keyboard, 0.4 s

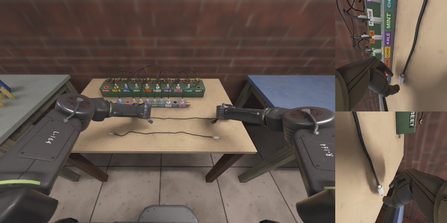R 396 573 497, 70 71 0, 1 0 100, 15, tips 13 20 104, 13 59 105, 5 36 62, -8 34 55, -18 33 50. L -225 574 512, -70 71 6, -9 0 -100, 15, tips 13 -20 104, 12 -58 105, 5 -37 62, -8 -34 56, -18 -33 50. Base. Camera 1408, 0 73 68, 100 0 0

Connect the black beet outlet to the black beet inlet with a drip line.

R> f17 s1 L> a1 f17 s1 q1
